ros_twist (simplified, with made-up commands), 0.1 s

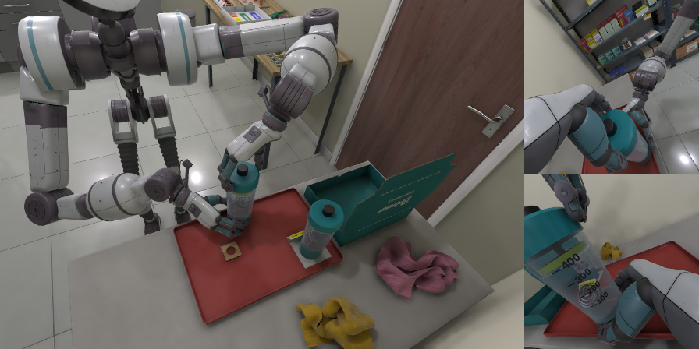R 613 263 40, -2 87 -49, 100 4 1, 71, tips 21 8 153, 30 99 155, 7 100 154. L 605 274 226, 2 0 -100, -34 94 -1, 90, tips 21 -2 154, 30 -114 154, 5 -111 154. Base. Camera 1112 94 824, -61 29 -74, 33 94 9

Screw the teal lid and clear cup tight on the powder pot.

right_twist: {linear: {x: 0.000, y: 0.000, z: 0.000}, angular: {x: 0.00, y: 0.00, z: 0.00}}
right_gripper: {position: 0.056}
right_thumb: {thumb_x: 0.000, thumb_y: 0.000, thumb_z: 0.000}
right_index: {index_x: 0.000, index_y: 0.000, index_z: 0.000}
right_middle: {middle_x: 0.000, middle_y: 0.000, middle_z: 0.000}
left_twist: {linear: {x: 0.012, y: 0.001, z: 0.000}, angular: {x: 0.03, y: -0.03, z: -1.74}}
left_gripper: {position: 0.075}
left_thumb: {thumb_x: 0.000, thumb_y: 0.000, thumb_z: 0.000}
left_index: {index_x: 0.000, index_y: 0.000, index_z: 0.000}
left_middle: {middle_x: 0.000, middle_y: 0.000, middle_z: 0.000}
cmd_vel: {linear: {x: 0.000, y: 0.000}, angular: {z: 0.00}}
